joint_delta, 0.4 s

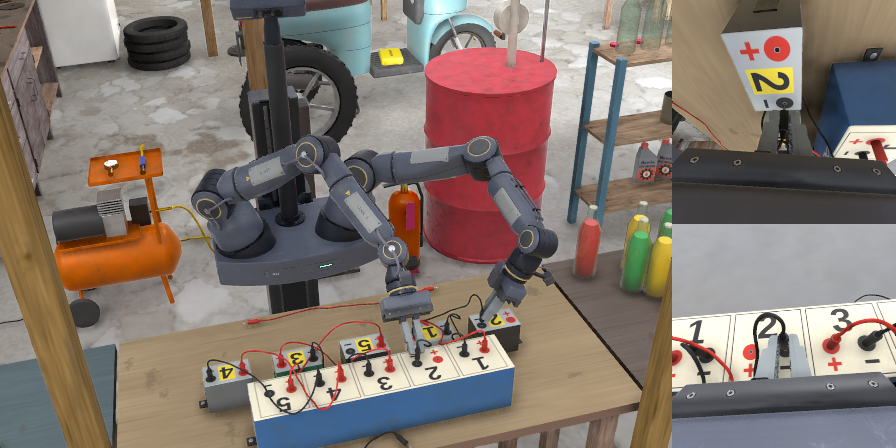R joints -60 79 -40 65 -30 24 75, 637 171 157, 77 0 -64, 0 -100 1, 11. L joints 53 59 55 61 -38 84 -106, 525 386 121, -7 -48 -87, 99 -17 1, 11. Torso joints 552. Base. Camera 1856 -227 1282, -83 16 -53, 22 97 -5

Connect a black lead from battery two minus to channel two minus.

R511521505494505498503489 L498518486498489484495489 B500500500
